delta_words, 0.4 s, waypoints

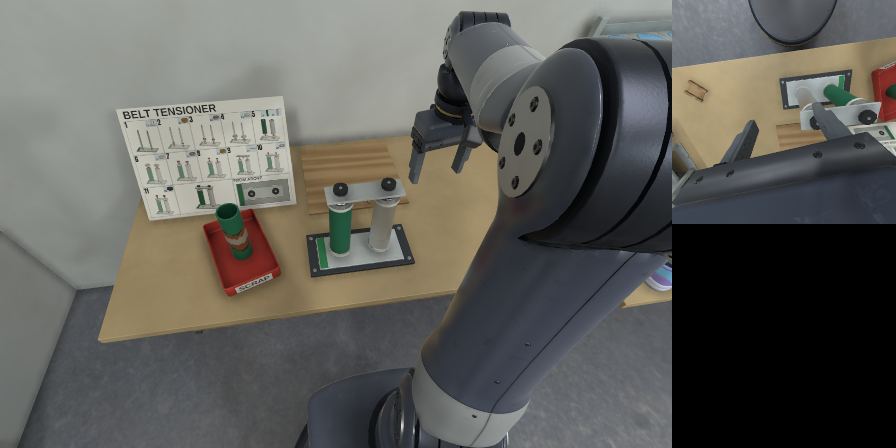R 185 411 459, 0 100 0, -95 0 -32, 80. Base. Head -8 51. Camera 729, 0 78 63, 100 0 0

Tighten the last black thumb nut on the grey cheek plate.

R right 40 up 4 near 27 cw 2 B500500500 E499500
